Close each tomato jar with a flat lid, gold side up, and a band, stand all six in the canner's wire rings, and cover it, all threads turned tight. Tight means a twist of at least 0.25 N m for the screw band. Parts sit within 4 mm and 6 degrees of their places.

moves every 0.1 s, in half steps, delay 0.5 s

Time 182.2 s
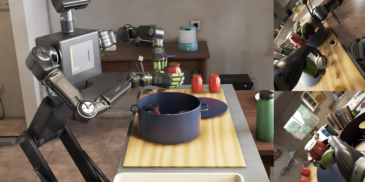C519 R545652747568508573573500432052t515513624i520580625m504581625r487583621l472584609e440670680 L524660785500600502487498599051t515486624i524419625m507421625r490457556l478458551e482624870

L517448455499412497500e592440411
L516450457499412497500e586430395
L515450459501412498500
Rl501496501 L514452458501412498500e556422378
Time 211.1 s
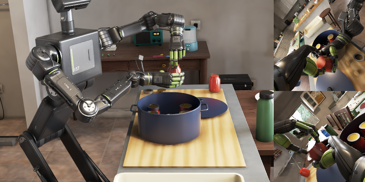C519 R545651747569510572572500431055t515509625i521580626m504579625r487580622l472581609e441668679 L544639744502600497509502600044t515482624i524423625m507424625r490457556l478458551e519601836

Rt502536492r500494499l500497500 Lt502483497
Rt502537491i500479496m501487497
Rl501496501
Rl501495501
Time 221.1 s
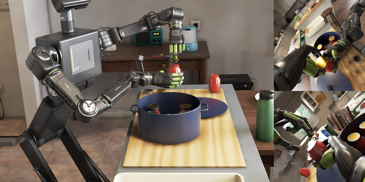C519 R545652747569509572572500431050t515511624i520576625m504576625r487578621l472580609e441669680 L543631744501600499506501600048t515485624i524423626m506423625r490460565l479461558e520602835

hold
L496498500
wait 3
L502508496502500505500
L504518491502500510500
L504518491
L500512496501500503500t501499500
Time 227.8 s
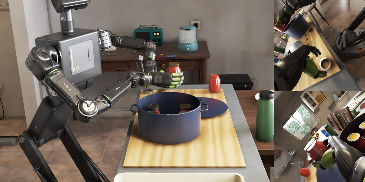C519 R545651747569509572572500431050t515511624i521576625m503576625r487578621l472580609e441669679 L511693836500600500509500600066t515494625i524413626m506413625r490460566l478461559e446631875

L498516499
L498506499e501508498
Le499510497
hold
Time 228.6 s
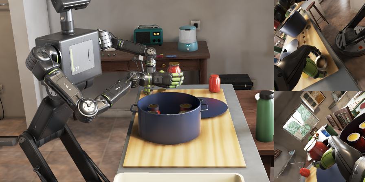C519 R545651747569509572572500431050t515511624i521576625m503576625r487578621l472580609e441669679 L511703836500600500509500600066t515494625i524413626m506413625r490460566l478461559e448633874

Rt502534494i500483497m501488497l501496500 Lt502471494i499515498m499515497
Li499515498r500500497l501499497
Rt501535493 Lt501473494i499517498m500516497r500500497
Ll500500498
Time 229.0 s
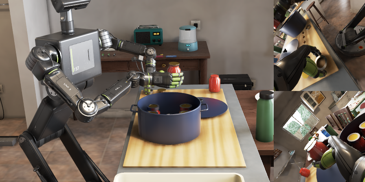C519 R545651747569509572572500431050t516511624i520576625m504576625r487578621l472580609e441669679 L511703836500600500509500600060t515491625i524416626m506416625r490460566l478461559e448634874

Lr500500497l500500498
Li498515498l500500498
Lt502473494i498514498m499514497r500499497l500499498
L499494497t502475494m499513497l500499498
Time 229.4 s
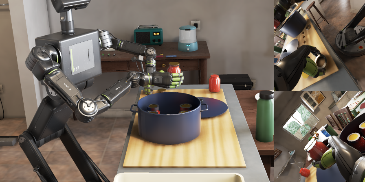C519 R545652747569509572572500431050t516511624i520576625m504576625r487578621l472579609e441669679 L511703836500600500509500600051t516484624i524418625m506419625r490460563l479461556e448634874

R498496499499500497500e505494498 L501478494t502475495i499513498
Rt500534494r501496500l502496500e507490494 L506460485m500512497r499499499l500499499
R499496497499500497500 L520442463500496500500r499499499
R500496496499500497500 L534428441500490500500t501476496i499513499
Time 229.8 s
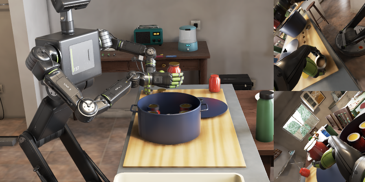C519 R545651747569509572572500431050t516511624i520576625m504576625r487578621l472579609e441669679 L511703836500600500509500600051t515485624i524419625m507420625r491460560l479460554e448634874

R500498496499500497500 L545424426500484500500
R502498496497500497500 L550424419500476500500t501475495m500512498r500499499
L551424415500468500500e555490497
R498496499499500497500e507490494 L549424415498458499500
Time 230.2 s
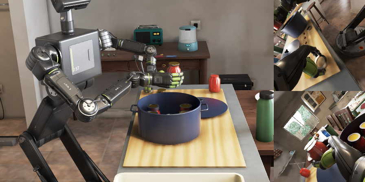C519 R545651747569509572572499431050t516511624i520576625m504576625r487578621l472579609e441668679 L512698834501600500509500600051t515485624i524419625m506420625r490459557l478459551e448633875

L548422414498448499500t502473494i499514498m500513497
L543422414500438500500
L536426420500432500500
L529430426500430500500
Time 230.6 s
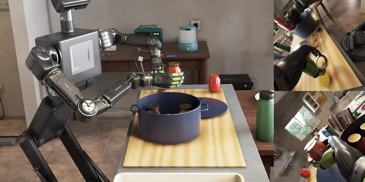C519 R546652746569508572572496431050t516511624i520576625m504576625r488578622l472579609e441668679 L522683820500600501497499600051t515486624i524419625m506420625r490458556l478458551e458629875

L523434430498428499500
L519438434498426499500t502475495
L517440435498422499500
L515436435499416497500
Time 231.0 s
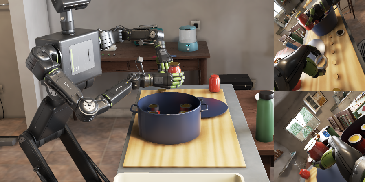C519 R546652746569507572572495431050t516511624i520576625m504576625r488578622l472579609e441667678 L533667802500600501462499592051t515485624i524419625m506420625r490457556l478458551e470625874

L511434433499412497500
L507436433500410500500t502476495i498513498m500512497e617438374
L503438436500412500500e595428362
Rt499535493 L501440442500416500500e564414371
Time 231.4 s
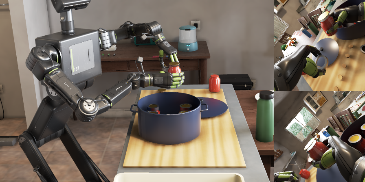C519 R546652746569507572572495431050t516511624i520576625m504576625r488578622l472579609e441667678 L539653787500600501421499561051t515485624i524419625m506420625r490457556l478458551e487619868

R496494500 L496448442501420503500e530388384
L496446442502418501500t502474495e497360384
L498446438501412498500e477364375
L498460428501410498500e471394364
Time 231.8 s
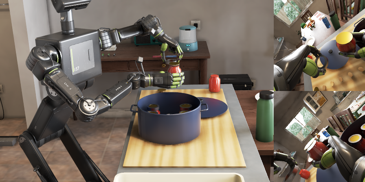C519 R546652746569507572572495431050t516511624i520576625m504576625r488578622l472579609e441667678 L542640772500600500400500502051t515485624i524419625m506420625r490457556l478458551e513609847

L498484423501414498500e472434362
L498516443501432498500e479468396
L498538473498456499500e491492440
L498530495498478499500e498502473
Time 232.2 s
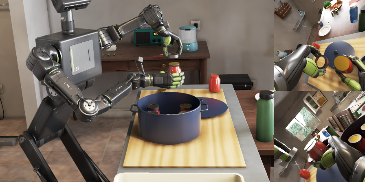C519 R546652746569507572572495431050t515511624i520576625m504576625r488578622l472580609e441667678 L543629759498600500417499444051t516486624i523419625m506420625r490457556l478458551e521585820

L496510500498492499500e500502489
L496498500
hold
hold
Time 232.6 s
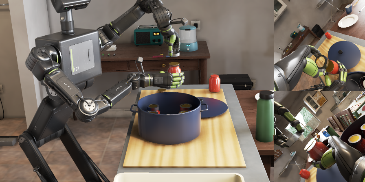C519 R546652746569507572572495431050t515511624i520576625m504576625r488578622l472580609e441667678 L543625745499600501464501407051t516485624i523419625m506420625r490457556l478458551e516569793

hold
hold
hold
hold
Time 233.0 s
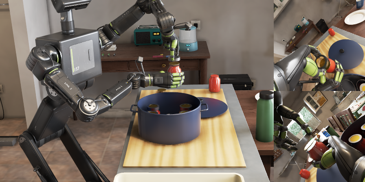C519 R546651747569508572572495431050t515511624i520576625m504576625r488578622l472580609e442667678 L543629744499600500474500403051t516485624i523419625m506420625r490457556l478458551e515569790

hold
hold
R496494500 L494496499
Rt501534494r499495499 Lt501474494
hold
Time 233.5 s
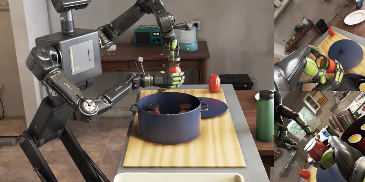C519 R546651746569508572572495431050t515511624i520576625m504576625r488578622l472580609e441667678 L543629744499600500474500404051t516485624i523419625m506420625r490457556l478458551e515569790

hold
L502502496504500510500
L506506492507500520500
Rt501535493 L505510489509500525500e506518466
L503510493508500523500e499508462
L500510496506500516500e497506471
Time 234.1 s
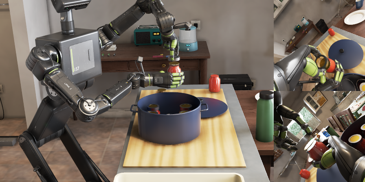C519 R546651746569507572572495431050t515511624i520576625m504576625r487578622l472580609e442667678 L543629744499600500474500404051t515485624i523419625m506420625r490457556l478458551e515569790

L496508498502500510500e501506483
L493506501
L490502502501500498500
L488502503497500486500
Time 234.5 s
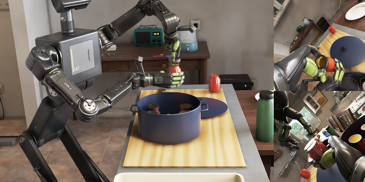C519 R546651746569508572572495431050t515511624i520576625m504576625r487578622l472579609e442667678 L544631743487599504474500404051t515485624i523419625m506420625r490457556l478458551e516571785

L488502503493500475500t500475495i499513499
L488506502491500475500
L491510501492500477500
hold
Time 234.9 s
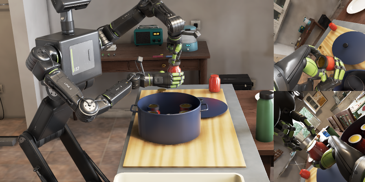C519 R546651746569507572572495431050t515511624i520576625m504576625r487578622l472579609e442667678 L544633742478597506474500404051t515485624i523419625m506420625r490457556l478458551e516572782

L498500499500508496500
L498500499500544500500
L496500500499582502500e497488549
L495498502499600502500
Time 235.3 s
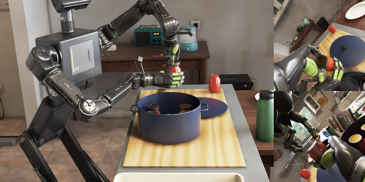C519 R546651747569507572572495431050t515511624i520576625m504576625r487578622l472579609e441667678 L543635743492600503474501404051t515485624i523419626m506420625r490457556l478458551e515569786

L495498502499604502500
L496500500499604502500e518532597
L496500498497604501500
L496502498498604504500
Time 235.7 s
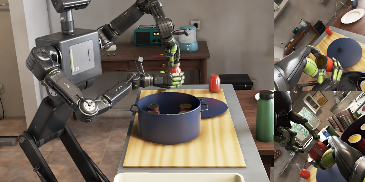C519 R546652746569508572572495431050t515511624i520576625m504576625r486578622l472580609e442667678 L543636742498600501461501408051t515485624i523419626m506420625r490457556l478458551e514568789

L496500498498604504500e503554601
L494500499499604502500
L494500499499604502500
L496502500499600502500e495560563
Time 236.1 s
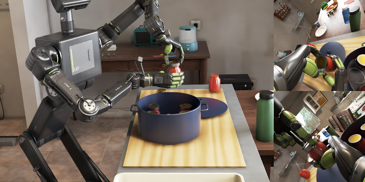C519 R546651746569507572572495431050t515511624i520576625m504576625r486578622l472579609e441667678 L543636743499600502408499460051t515485624i523419626m506420625r490457556l478458551e515569806

L498500499498592504500
L496500498498590504500e507552525
L496500498499592502500t503475495m500513497e517556507
L498500499499594502500e524556489
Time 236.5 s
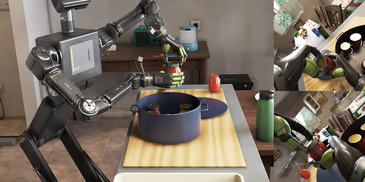C519 R546651746569507572572495431050t515511624i520576625m504576625r486578622l472579609e441667678 L543636743499600502407499536051t514485624i523419626m506419625r490457556l478458551e516581827

Rt501534494i501485497m500489497r501495499 L496502498499596502500e530552469
L496500500499600502500
L494500499499604502500
L494498498499590502500
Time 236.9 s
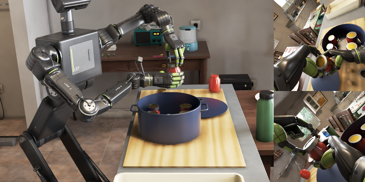C519 R546651746569507572572495431049t515511624i520575625m504576625r486578622l472579609e441667678 L543636743499600502452498588051t514485624i523419626m506419625r490457556l478458551e516592837

L494500498499550502500
Rt502535493
hold
L493498501500502500500
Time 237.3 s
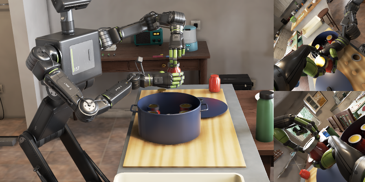C519 R546651746569507572572495431050t514511624i521575625m503576625r487578621l472580609e441667678 L544636743500600502521499598051t515485624i523419626m506420625r490457556l478458551e522602832

hold
hold
Lt501485498i500508499m500507499
Lt500497500i500501500m500501500
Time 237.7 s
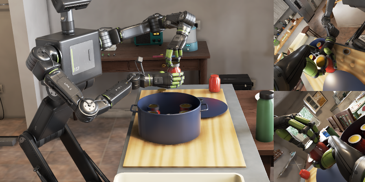C519 R546651746569507572572495431049t514511624i521575625m503576625r487578621l472580609e441667678 L544636742500600501558500581051t515485624i523419626m506420625r490457556l478458551e525603823

Lt500502500i500498500m500498500
Lt500503500i500496500m500496500
Rt503535493i500484497 Lt500507500i500493500m500493500r500501501l500501501
Lt501506500i500496500m500495500r500503503l500500503
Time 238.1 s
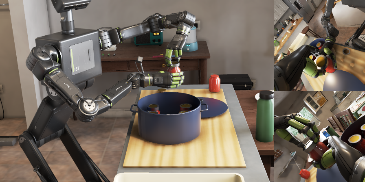C519 R546651746569508572572495431049t514511624i521575625m503576625r487578621l472580609e441667678 L543636743500600500559500581051t515485624i523419626m506420625r490457556l478458551e525603823

Lt501504500i500499500m500498500r500502506l500501503
Lt501500500r500501504l501502506
L496498500500482500500t500499500r500500503e495494513
Rt501533494i500484497 L496498500503444499500r500500502l500500503
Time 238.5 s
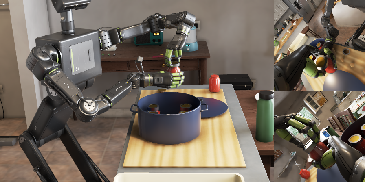C519 R546651746569507572572495431049t515511624i521575625m503576625r487578621l472580609e441667678 L543636743500600500559500581057t514489624i523417626m506418625r490457556l478458551e526603823

L497496501501412498500r500500502l500500502
L496496500501400498500r500500502
L496496500501400498500r500500502e475488544
L496498498501402498500r500500502
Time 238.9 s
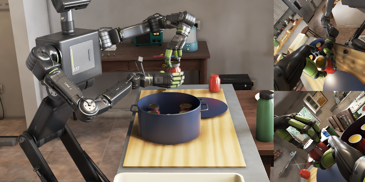C519 R546651746569507572572495431049t516511624i521576625m503576625r487578621l472579609e441667678 L543636743500600500559500581066t515494624i524413626m506413625r490460560l478459554e526603823

L496496498499404497500r500500502
L496496498501404498500
L496496498501404498500e506468475
Rt500533494i500485497m501489497 L496498498501400498500
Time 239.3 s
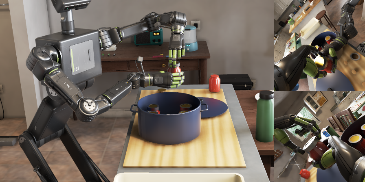C519 R546651747569507572572495431049t516511624i521576625m503576625r487578621l472579609e441667678 L543636743499600502507498600065t515493624i524414626m506413625r490460564l478461559e521602834

L498496499501398498500
L498496499501396498500e515450419
L498496499501394498500
L496498498503394499500e509456402
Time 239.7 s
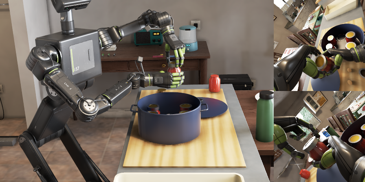C519 R546651746569507572572495431049t516511624i521576625m503576625r487578621l472579609e441667678 L543636743499600502440498580065t515493624i524414626m506413625r490460566l478461559e518598836

L496498498503394499500e497448399
L496498500503394499500e483442402
L496496500503394499500e476448407
L497496501501394498500e481470416
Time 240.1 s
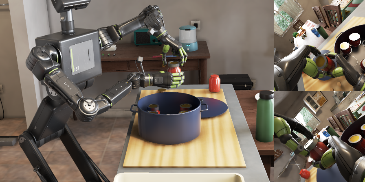C519 R546651746569507572572495431049t516511624i521576625m504576625r487578621l472579609e441667678 L543636743498600501402498519065t515493624i524414626m506413625r490460566l478461559e521589823

L498496499502398496500e484480426
L498498499503432499500e487488449
L496496498500474500500
hold
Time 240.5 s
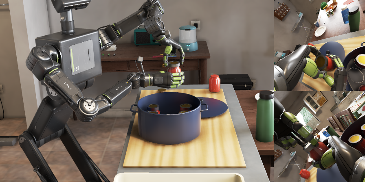C519 R546651746569507572572495431049t516511624i521576625m504576625r487578621l472579609e441667678 L543637743498600501417499444065t515493624i524414626m506413625r490460566l478461559e521577803

L495498502500500500500
Rt499533494
Lt500490500i500508500m500509500
Lt500487500i500511500m500512500
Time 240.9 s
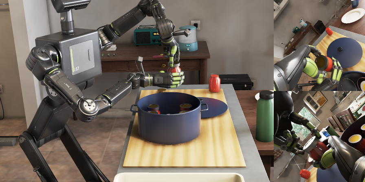C519 R546651746569507572572495431049t516511624i521576625m504576625r487578621l472579609e442667678 L543636742498600501471501404065t515493624i524414626m506413625r490460566l478461559e517572788

Lt500488500i500511500m500512500
Lt500497500i500500499m500499500
Lt501482498i499506499m500505498r500499498l501500499
Lt502468493i499512498m500511496r500500497l501500497
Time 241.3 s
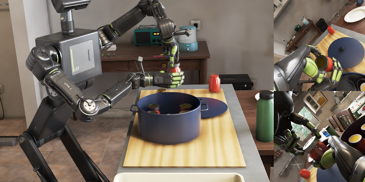C519 R546651747569508572572495431049t516511624i521576625m504576625r487578621l472579609e442667678 L543636743498600501474500403065t515493624i524414626m506413625r490460566l478461559e517572788

L496496498500516500500t503464491i498517498m500515496r500500497
L498498499500554500500t503463490i498520497m500518495r500500497l501500497
L497498501498586499500i498521496r500500497
L497498503497598501500r500500497l500500498e499492569
L495496502499600502500r500500497l500500498
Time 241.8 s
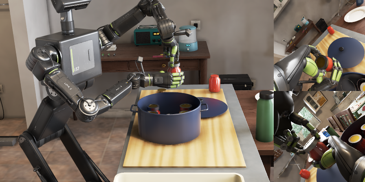C519 R546651747569508572572495431049t516511624i521576625m504576625r487578621l472579609e442667678 L543636743498600501474501404053t515488625i524420625m506421625r490460566l479461559e517572788

L496498500499600502500
L496500498499598502500i498519496r500499497l500499498e502528592
L496498498499598502500
L496498498499600502500
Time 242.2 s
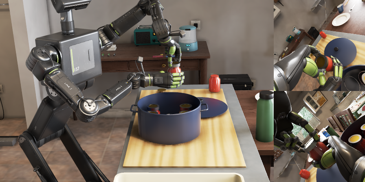C519 R546651746569508572572495431049t516511624i521576625m504576625r487578621l472579609e442667678 L543637742498600501442500419050t515486625i524420626m506421625r490460562l479461555e517571794

L496498498499600502500r499499499l500499499e496554592
L496498500499600502500
L494498499497598501500
L494498498497596501500r500499499l500499499
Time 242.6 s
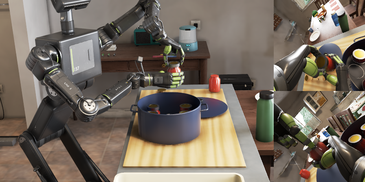C519 R546651746569508572572495431049t516511624i521576625m504576625r487578621l472579609e441667678 L543637743498600502402499479050t515486625i524420625m506421625r490460559l479460553e517573812

L496498498499594502500
Rt501535493i500485497r501495499l502496501 L496498498499592502500e512546507
L496498498497594501500e521552492
L496498498497594501500
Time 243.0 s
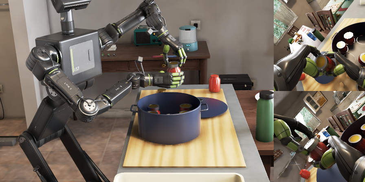C519 R546651747569507572572495431049t515511624i521575625m504576625r487578621l472579609e441667678 L543637743499600502414498551050t515486625i523420625m506421625r490459557l478459552e516585831

Rl502498500 L494498499497586501500
L494496499497578501500
L492498499497574501500
Rt504534494r500496500l500498500 L492498499497570501500
